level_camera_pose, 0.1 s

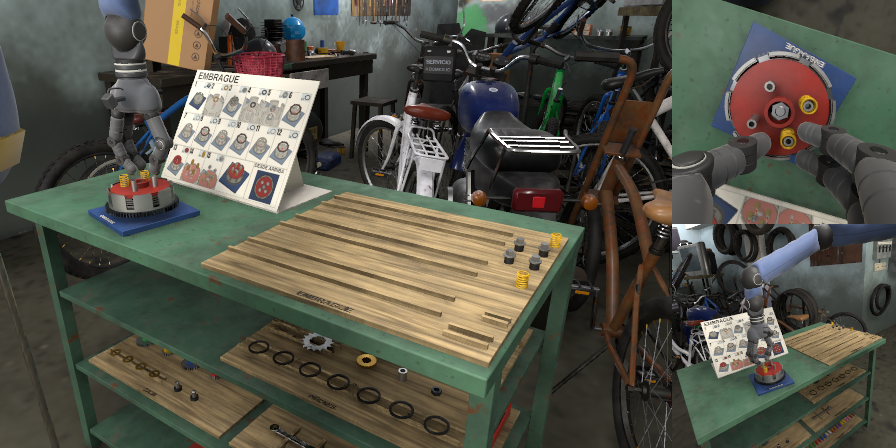R -405 294 1082, 0 100 1, -93 0 38, 26, tips 0 -25 177, 15 23 178, -15 23 178. Base. Camera 403, 0 37 93, 100 0 0
R399574521500600501407500538026t500500500i500500500m500500500 B500500500

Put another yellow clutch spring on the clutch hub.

R399569521500600501407500538026i500501500
